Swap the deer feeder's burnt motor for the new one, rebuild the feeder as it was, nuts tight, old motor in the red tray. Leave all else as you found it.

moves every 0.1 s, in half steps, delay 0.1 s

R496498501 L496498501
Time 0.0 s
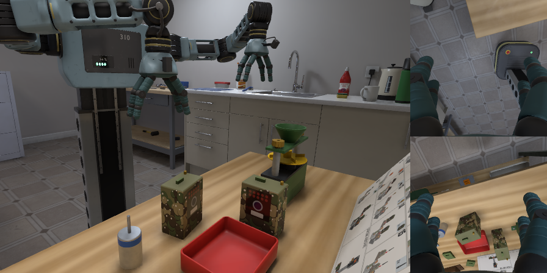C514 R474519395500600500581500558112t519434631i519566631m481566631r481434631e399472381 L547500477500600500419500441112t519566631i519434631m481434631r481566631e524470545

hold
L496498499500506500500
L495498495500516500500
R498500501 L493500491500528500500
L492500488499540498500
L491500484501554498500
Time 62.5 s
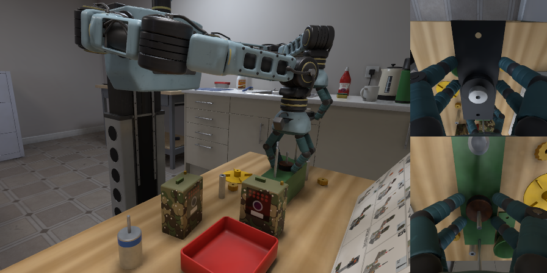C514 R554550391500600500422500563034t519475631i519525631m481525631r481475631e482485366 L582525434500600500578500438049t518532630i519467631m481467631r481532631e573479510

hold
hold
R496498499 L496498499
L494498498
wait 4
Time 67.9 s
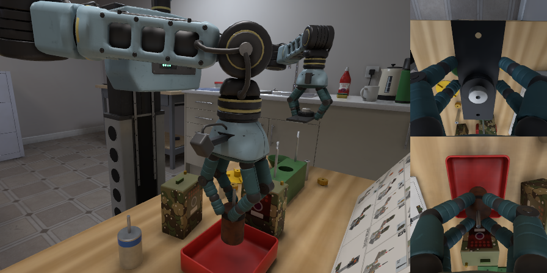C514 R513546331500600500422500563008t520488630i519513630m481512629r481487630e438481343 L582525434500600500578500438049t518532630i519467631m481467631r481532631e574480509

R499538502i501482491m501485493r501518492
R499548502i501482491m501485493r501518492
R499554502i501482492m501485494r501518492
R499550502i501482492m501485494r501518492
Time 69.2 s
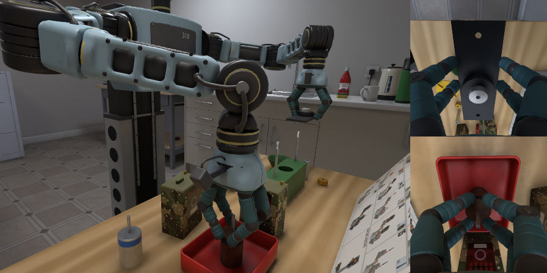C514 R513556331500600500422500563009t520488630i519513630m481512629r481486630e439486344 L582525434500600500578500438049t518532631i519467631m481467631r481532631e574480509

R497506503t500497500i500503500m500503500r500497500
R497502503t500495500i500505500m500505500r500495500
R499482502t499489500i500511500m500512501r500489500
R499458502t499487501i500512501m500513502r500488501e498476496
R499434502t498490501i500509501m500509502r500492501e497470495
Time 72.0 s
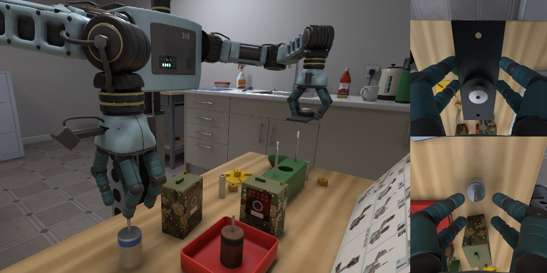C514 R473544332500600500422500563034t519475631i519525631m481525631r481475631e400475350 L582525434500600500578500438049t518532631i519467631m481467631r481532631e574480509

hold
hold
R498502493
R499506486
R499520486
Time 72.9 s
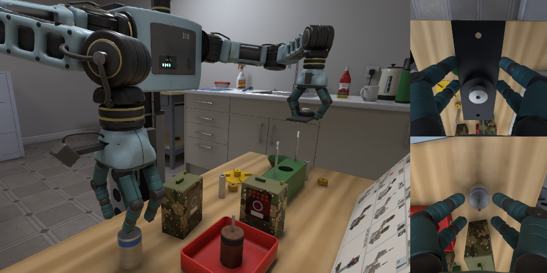C514 R473551330500600501422500563034t519475631i519525631m481525631r481475631e402477349 L582525433500600500578500438049t518532631i519467631m481467631r481532631e574480509

R499550502
R499536502
hold
hold
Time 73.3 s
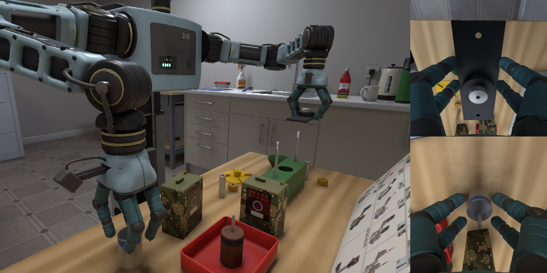C514 R473558330500600501422500562034t519475631i519525631m481525631r481475631e403478349 L582525433500600500578500438049t518532631i519467631m481467631r481532631e574480509

hold
hold
Rt500505500i500494500m500494500r500506500
Rt500511500i500488500m500488500r500512500
Rt500512500i500488500m500488500r500512500
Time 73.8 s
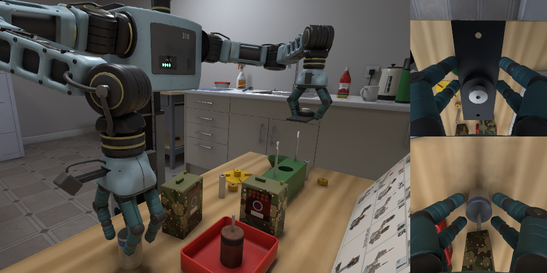C514 R473558330500600500422500563029t519477631i519523631m481523631r481477631e403478349 L582525434500600500578500438049t518532631i519467631m481467631r481532631e574480509

Rt500503500i500497500m500497500r500503500
Rt500503499i500494498m500494498r500506498
Rt500506496i500487494m500488494r500513494
Rt500511495i500482492m500483492r500518492
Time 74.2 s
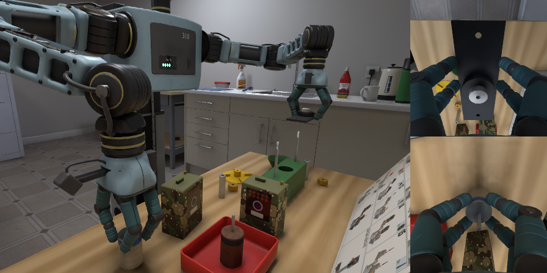C514 R473558330500600500422500563016t519484631i519516631m481516631r481484631e403478349 L582525434500600500578500438049t518532631i519467631m481467631r481532631e574480509

hold
Rt500508497m500487495
Ri500485494r500515494
hold
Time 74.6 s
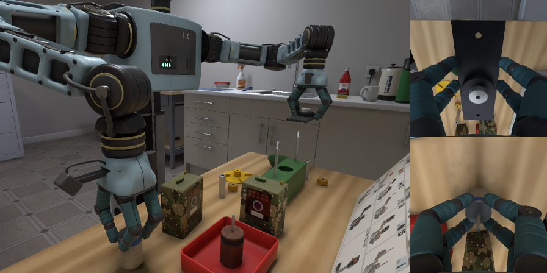C514 R473558330500600500422500563012t519486629i519514630m481513630r481486630e403478349 L582525433500600500578500438049t518532631i519467631m481467631r481532631e574480509

hold
R499466502
R500436503
R500404503
R500388506t499508497i500484493m500486494r500516493
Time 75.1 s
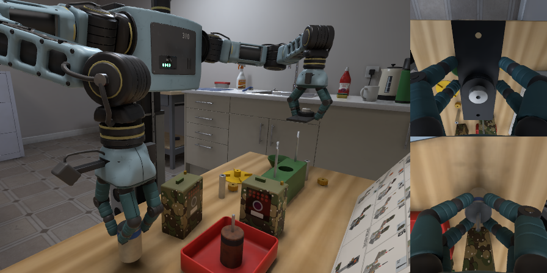C514 R473551330500600500422500563011t519486629i519514630m481513630r481486630e401477350 L582525433500600500578500438049t518532631i519467631m481467631r481532631e574480509

R503374505t499509496i500483492m500485493r500517492
R509366511
R524364521
R541368533t499509497e536482483 Le501500496
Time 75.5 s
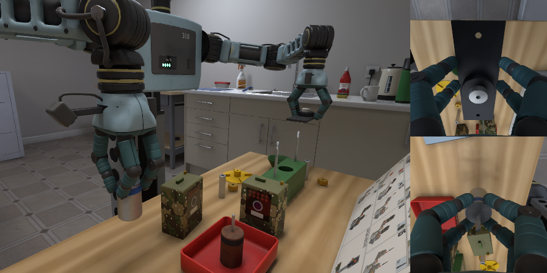C514 R475532331501600500422501563011t519487629i519514630m481513630r481487630e400474350 L582525433500600500578500438049t518532631i519467631m481467631r481532631e574480509

R561382548
R578396563
R594418574
R603438582
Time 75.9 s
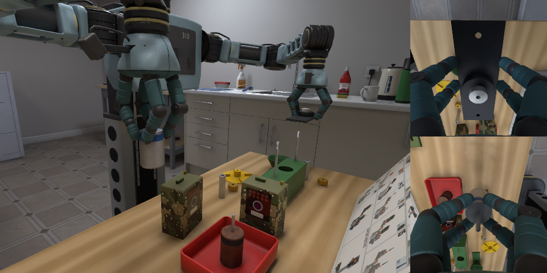C514 R485515339500600500422500563011t519487629i519514630m481513629r481487630e410472346 L582525433500600500578500438049t518532631i519467631m481467631r481532631e573480509

R609456587
R612472590e622488482
R615482590e628490490
R617490591e630488500
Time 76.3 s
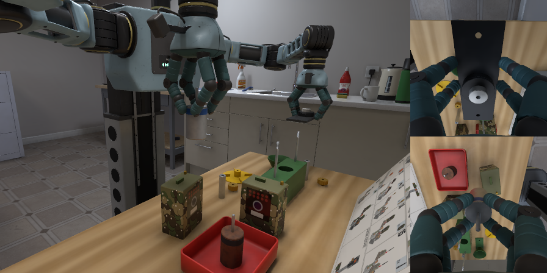C514 R503510352500600500422500563011t519487629i519514630m481513629r481487630e428470342 L582525433500600500578500438049t518532631i519467631m481467631r481532631e574480509

R615496593e632492509
R615498593e632494519
R615498593e633490531
R617498591
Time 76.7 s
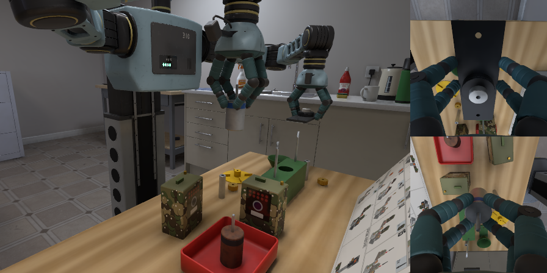C514 R521509366499600500422499562011t519487629i519514630m481513629r481487630e449469344 L582525434500600500578500438049t518532631i519467631m481467631r481532631e574480509

R617500591
R617498591
R615500590
R611504589
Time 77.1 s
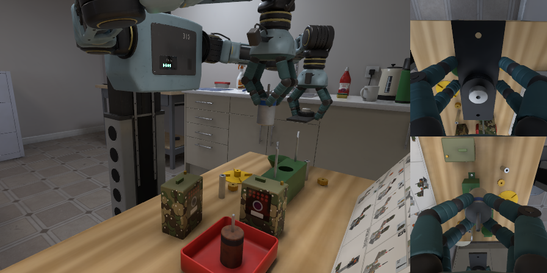C514 R539509379499600500422499563011t519487629i519514630m481513629r481487630e469468353 L582525434500600500578500438049t518532631i519467631m481467631r481532631e574480509

R597524577
R578546563
R550566541e544524541
R525574520e521530518
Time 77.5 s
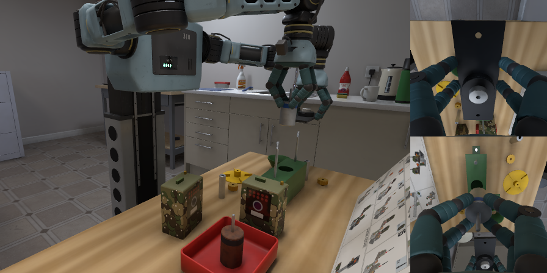C514 R553514390499600500422499563011t519487629i519514630m481513629r481487630e482469364 L582525434500600500578500438049t518532631i519467631m481467631r481532631e574480509

R508578507e506532505
R500580500e500538500
R497580497e498534499
R497578497
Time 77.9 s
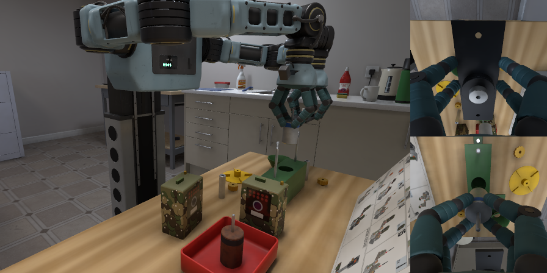C514 R554527391500600500422499563011t519487629i519514630m481513629r481487630e483474364 L582525434500600500578500438049t518532631i519467631m481467631r481532631e573480509

R496572499
R497564500
R497544500
R497524500
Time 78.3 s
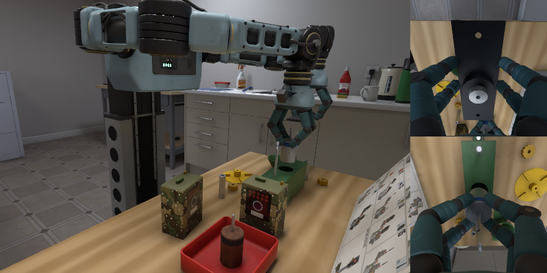C514 R554537391500600500422500562011t519487629i519514630m481513629r481487630e482479364 L582525434500600500578500438049t518532631i519467631m481467631r481532631e574480509

hold
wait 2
Ri501483493m501485494r501517492
Ri501483493m501485494r501517492
Ri501483493m501485494r501517492
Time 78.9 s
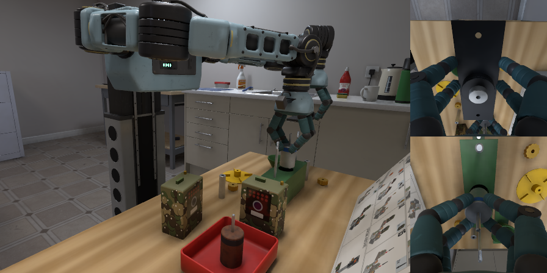C514 R554539391500600500422500562011t519487629i519514630m481513630r481487630e482480364 L582525434500600500578500438049t518532631i519467631m481467631r481532631e573480509

R496498499i501483492m501485494r501517492
R494498498i501483492m501485494r501517492
Ri501483492m501485493r501517492
Ri501483492m501485493r501517492
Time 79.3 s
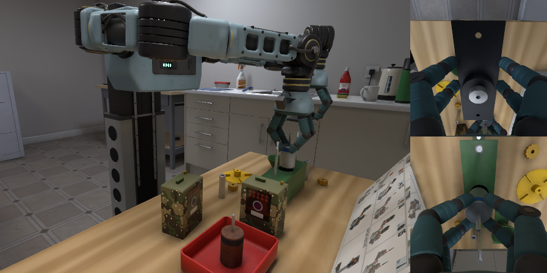C514 R554539391500600500422500563011t519487629i519514630m481513630r481487630e482480364 L582525434500600500578500438049t518532631i519467631m481467631r481532631e574480509

Ri501483492m501485493r501517492
Ri501483492m501485493r501517492
Ri501483492m501485493r501517492
Ri501483492m501485494r501517492
R496498502i501483492m501485494r501517492
R496502502i501483492m501485494r501517492
R495508503i501483492m501485493r501517492
R496516502i501483492m501485493r501517492
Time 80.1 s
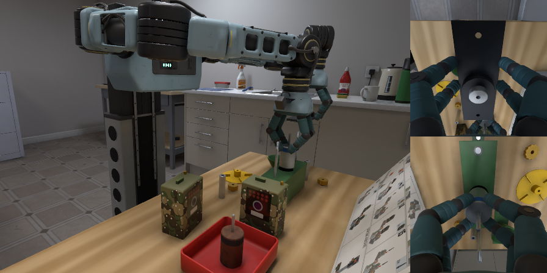C514 R554539391500600500422500563011t519486629i519514630m481513630r481487630e482480364 L582525434500600500578500438049t518532631i519467631m481467631r481532631e573480509

R496518502i501483492m501485493r501517492
Ri502483492m502485493r501517492
Ri502483492m502485493r502517492
R497502500i502483492m502485493r502517492
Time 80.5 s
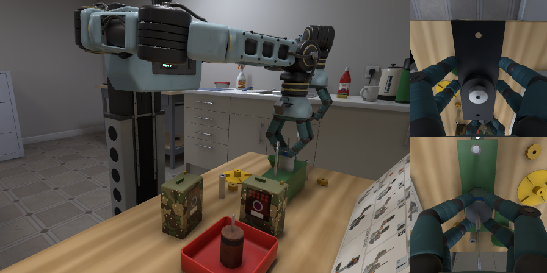C514 R554542391500600500422500563011t519486629i519514630m481513630r481486630e482481364 L582525434500600500578500438049t518532631i519467631m481467631r481532631e574480509

Ri502483492m502485493r502517492
Ri502483492m502485493r502517492
Ri502483492m502485493r502517492
R497508500i502483492m502485493r502517492
R497524500i502483492m502485493r502517492
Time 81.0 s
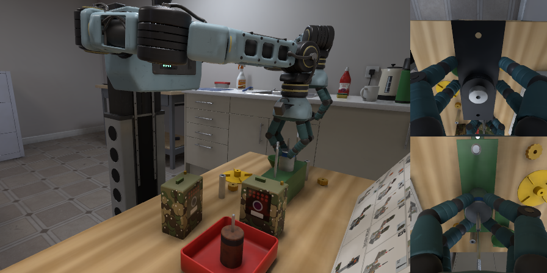C514 R554542391500600500422500563011t519486629i519514630m481513630r481486630e482481364 L582525434500600500578500438049t518532631i519467631m481467631r481532631e573480509

R497540500i502483492m502485493r502517492
R497548500i502483492m502485493r502517492
R497542500i502483492m502485493r502517492
Ri502483492m502485493r502517492
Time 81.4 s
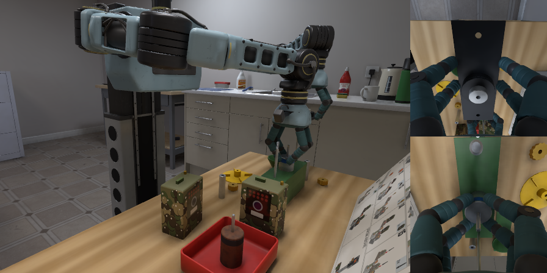C514 R554548391500600500422500562011t519486629i519514630m481513630r481486630e482485365 L582525434500600500578500438049t518532631i519467631m481467631r481532631e574480509

Ri502483492m502485493r502517492
Ri502483492m502485493r502517492
Ri502483492m502485493r502517492
Ri502483492m502485493r502517492
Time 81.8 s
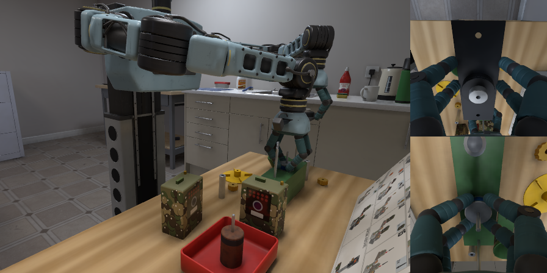C514 R554551391500600500422500562013t519485630i519514630m481513630r481485630e482485365 L582525434500600500578500438049t518532631i519467631m481467631r481532631e574480509

Ri502483492m502485493r502517492
Rt499504498i501491496m501492497r501509496
Rt500499500i500501500m500501500r500499500
Rt500498500i500502500m500502500r500498500
R497496500t500496500i500504500m500504500r500496500
R497482500t500492500i500509500m500509500r500492500
R497456500t499490501i500510500m500511500r500490500
R497430500i500508501m500509501r500492501
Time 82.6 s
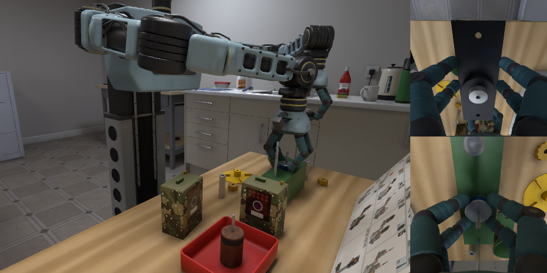C514 R554549391500600500422500563028t519478630i519522630m481521630r481479630e482485365 L582525434500600500578500438049t518532631i519467631m481467631r481532631e574480509

R497410500t500497501i500503501m500504501r500496501
R497398500e504450495
R497394500
R481396497 L494486492
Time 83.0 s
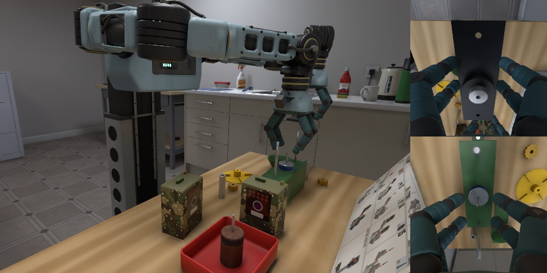C514 R554534391500600500422500563034t519475631i519525631m481525631r481474631e482478364 L582525434500600500578500438049t518532631i519467631m481467631r481532631e574480509

R454404492 L483466477
R421424484 L469456454
R389452475 L453462430
R368476472 L442478412
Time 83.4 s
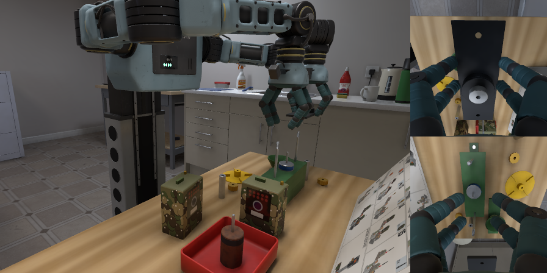C514 R545521389501600500422501563034t519475631i519525631m481525631r481474631e475473357 L579520429500600500578500438049t518532631i519467631m481467631r481532631e574478504

R356492470e389498430 L435490404
R353502470 L434496402
R351510471 L434496402e480490398
R354524473 L434498402
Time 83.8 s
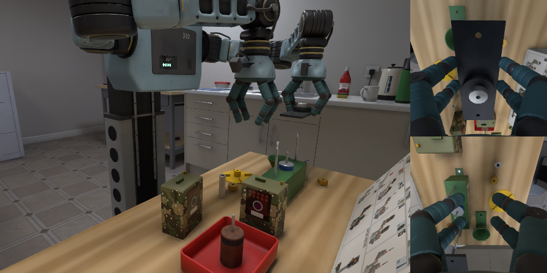C514 R524521384502600500422501563034t519475631i519525631m481525631r481474631e457473347 L569519413500600501578500438049t518532631i519467631m481467631r481532631e572478488

R359542473 L432500401
R375566476 L438514406
R397590482 L446534419
R425600488 L461550442
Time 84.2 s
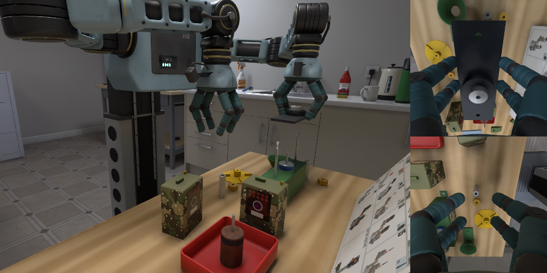C514 R504529380501600500422501563034t519475631i519525631m481525631r481474631e437476343 L560521399500600501578501438049t518532631i519467631m481467631r481532631e567477474

R454596495 L476550466
R476572500 L489538485
R489544504
R495520503
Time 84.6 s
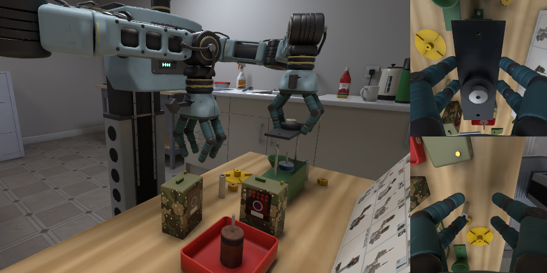C514 R498542379500600500422500562034t519475631i519525631m481525631r481474631e431481343 L557528394500600501578500438049t518532631i519467631m481467631r481532631e565480470

hold
hold
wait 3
R502498504 L500498506
L502498507
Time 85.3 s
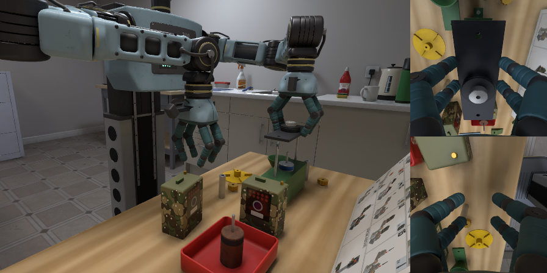C514 R498543379500600500422500563034t519475631i519525631m481525631r481474631e431481343 L557528394500600500578500438049t518532631i519467631m481467631r481532631e565481470

hold
hold
R500500503
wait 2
L499502502
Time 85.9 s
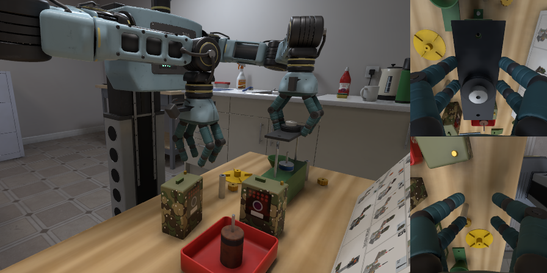C514 R498543379500600500422500563034t519475631i519525631m481525631r481474631e432481343 L557528394500600500578500438049t518532631i519467631m481467631r481532631e565481470

L499506502
L497514503
L499520504
L499518504
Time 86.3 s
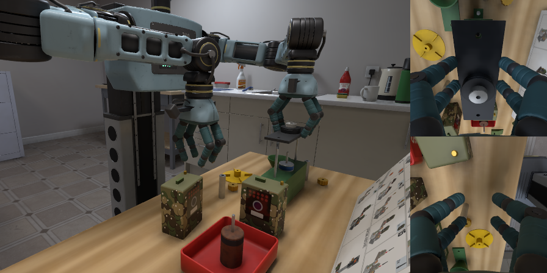C514 R498543379500600500422500563034t519475631i519525631m481525631r481474631e432481343 L557530394500600500578500438049t518532631i519467631m481467631r481532631e565481470

hold
hold
hold
hold
L499520502
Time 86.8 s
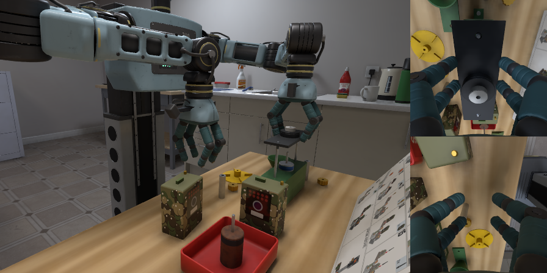C514 R498543379500600500422500563034t519475631i519525631m481525631r481474631e432481343 L557532394500600500578500438049t518532631i519467631m481467631r481532631e565482471

L499542502
L499560502
L500566503
L500558503
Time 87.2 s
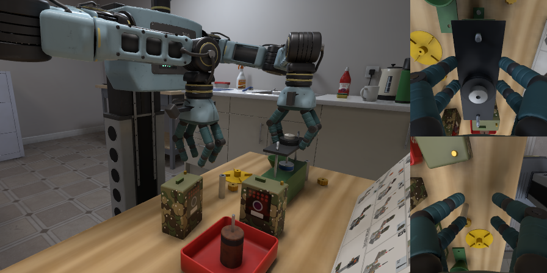C514 R498543379500600500422500563034t519475631i519525631m481525631r481474631e432481343 L557539394500600500578500438049t518532631i519467631m481467631r481532631e564486471

L499550504
L499542502
L497540503
L499538502e495510496
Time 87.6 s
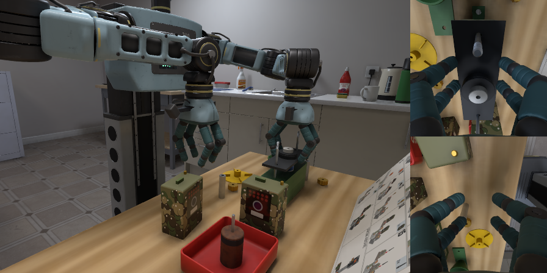C514 R498543379500600500422500563034t519475631i519525631m481525631r481474631e432481343 L557547394500600500578500438049t518532631i519467631m481467631r481532631e563489471

L499534502
L500524503
hold
hold
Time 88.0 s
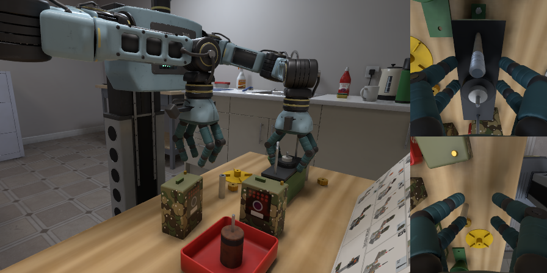C514 R498543379500600500422500563034t519475631i519525631m481525631r481474631e432482343 L557551394500600500578500438049t518532631i519467631m481467631r481532631e563490471

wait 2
Ri500498500m500499500r500501500 Lt500483496i500529492m500529491r500472491
Rt500504499i500493498m500493498r500507498 Lt500494499i500510498m500510498r500490498
Rt499500500i500499500m500499500r500501500 L499496502t500501500i500499500m500499500r500501500
Rt500505499i500492498m500492498r500509498 L499490502t500503500i500497500m500497500r500503500
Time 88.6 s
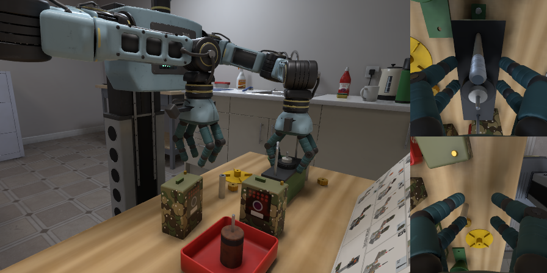C514 R498543379500600500422500563029t519477630i519522631m481522630r481477631e432482343 L557551394500600500578500438051t518533631i519466631m481466631r481533631e563490471

Rt500500501i500502501m500501501r500499501 L499468502t500505500i500495500m500495500r500505500
L499440502t500507500i500494500m500494500r500506500
Ri500504501 L500416503t500505500i500496500m500496500
R502498507 L500400503i500498500r500503500
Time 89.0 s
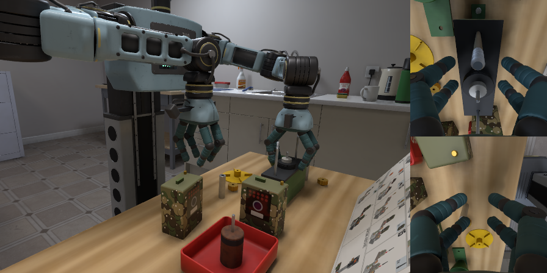C514 R498543379500600500422500563028t519477631i519522631m481521631r481478631e432482343 L557546394500600500578500438062t518539631i519461631m481461631r481538631e564487471

R514498523r500499500 L500392503
R533498545m500501500 L502390507
R553498567e590508509 L520396523
R568498586e616508519 L541412547
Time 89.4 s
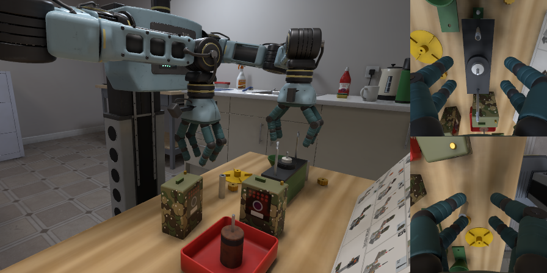C514 R501543383500600500422500563030t519477631i519523631m481522631r481477631e438483343 L557530394500600500578500438064t518540631i519460631m481460631r481540631e565481471

R576498598 L570446572
R579498604 L587484592e535490584
R580500607 L593528597
R578506602 L589562593
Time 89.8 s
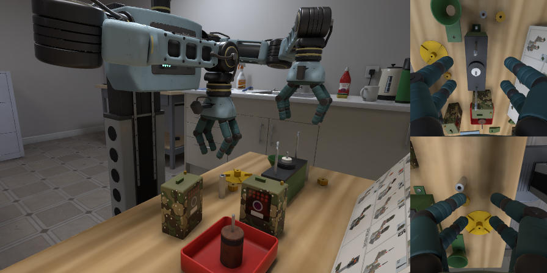C514 R513543397499600500422499563030t519477631i519523631m481523631r481477631e458484348 L567522404500600499578499438064t518540631i519460631m481460631r481540631e571478483

R566524589 L572594576
R551546569 L554612557
R531562543 L532610536
R513566522 L516594522
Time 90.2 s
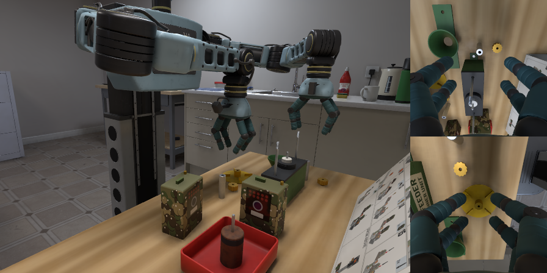C514 R523547410499600500422499563030t519477631i519523631m481523631r481477631e471488356 L579536416499600500578500438064t518540631i519460631m481460631r481540631e572485493

R502550507 L505562510
R499530502
hold
hold
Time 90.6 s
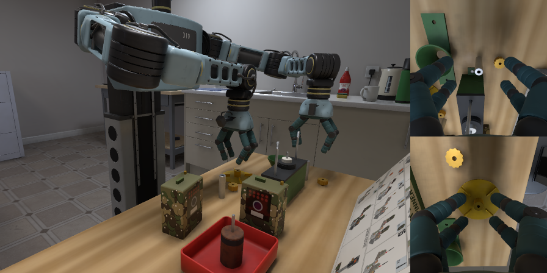C514 R524554412500600500422500562030t519477631i519523631m481523631r481477631e471491358 L580546418500600500578500438064t518540631i519460631m481460631r481540631e572488494

hold
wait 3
R496500499 L496498499
hold
hold
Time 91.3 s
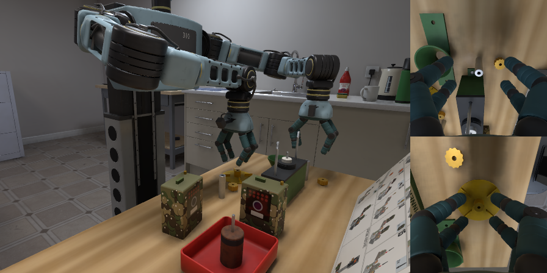C514 R524555412500600500422500562030t519477631i519523631m481523631r481477631e471491358 L580546418500600500578500438064t518540631i519460631m481460631r481540631e572488494

L496498499
hold
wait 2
R497520500
R497540500
